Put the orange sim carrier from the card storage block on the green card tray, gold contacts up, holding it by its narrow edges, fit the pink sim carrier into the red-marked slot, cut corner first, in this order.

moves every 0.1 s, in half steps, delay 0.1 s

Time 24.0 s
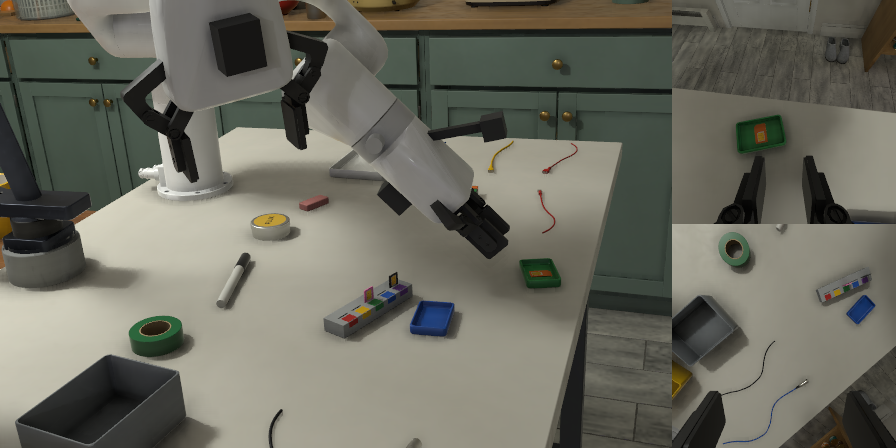C522 R476553419505599513591491540089e368476405 L534597470565574482470503405030e430496524

L410496470506534515500
L412500472507534517500
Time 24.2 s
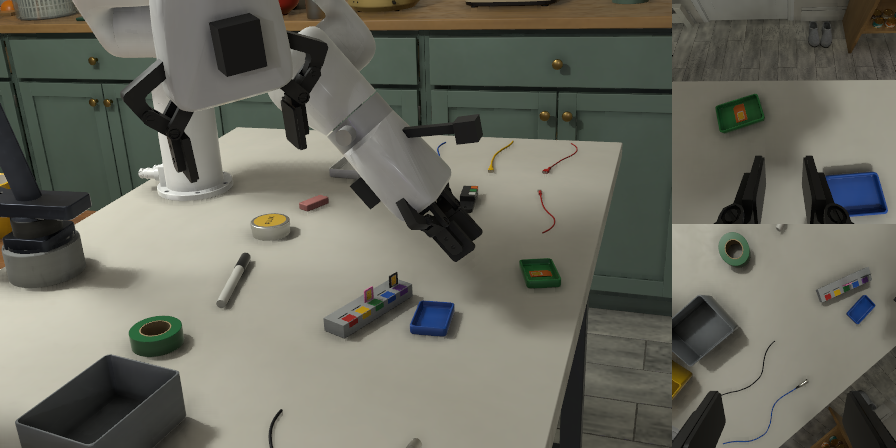C522 R476553419505599513591491540089e368476405 L526597467560577477461503408030e430493527

L413504473507532517500
L418506474506532515500
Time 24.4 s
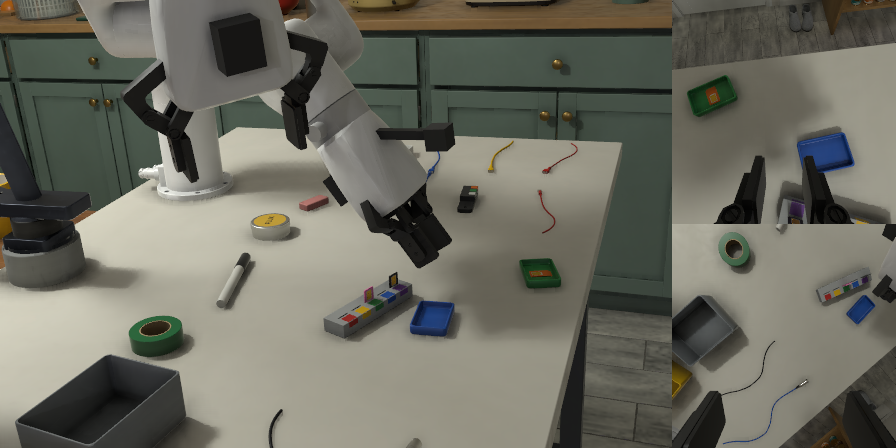C522 R476553419505599513591491540089e368476405 L517597464552581473450503414030e432488532

L425510477506530515500
L449506482504522512500
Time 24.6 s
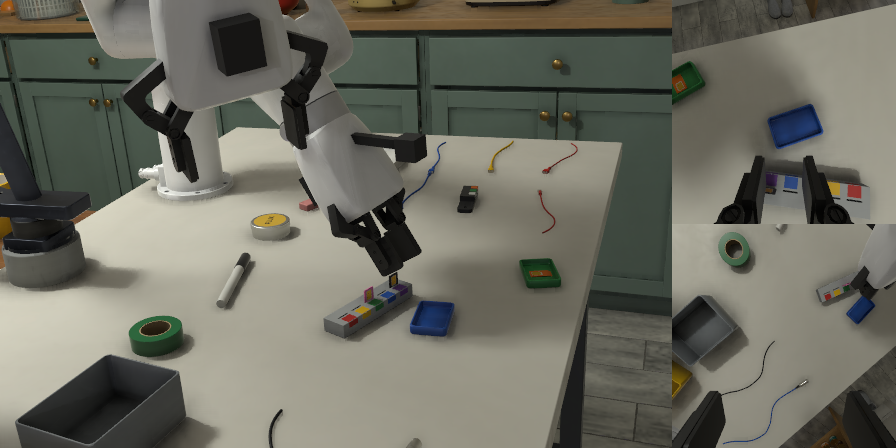C522 R476553419505599513591491540089e368476405 L508598461544584469440502420030e435485537

L465502488503514508500
L482502495
